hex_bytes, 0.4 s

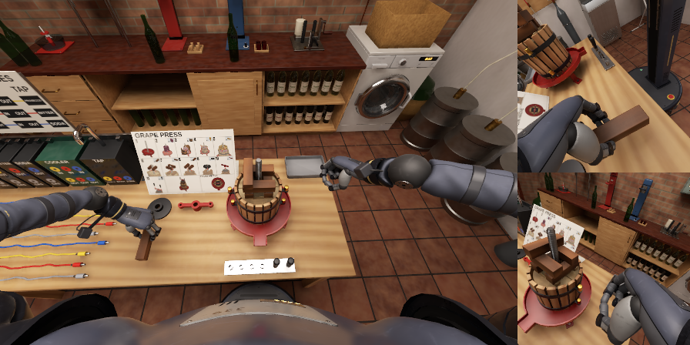R 198 509 315, -38 92 -10, -26 0 97, 0, tips 18 39 106, 20 51 107, 6 44 68, -10 41 61, -21 40 55. L -411 729 224, -9 97 -21, -100 -9 -2, 25, tips 15 -26 124, 24 -66 125, 7 -66 125, -10 -40 59, -22 -41 53. Base. Head 0 55. Camera 832, 0 82 57, 100 0 0

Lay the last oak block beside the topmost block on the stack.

800800800800800800FEF8008008008008008008008008008008008008008008006744FD489800800800E388008008008008008008008008008017F77EA7FD7F57EB800800800800800
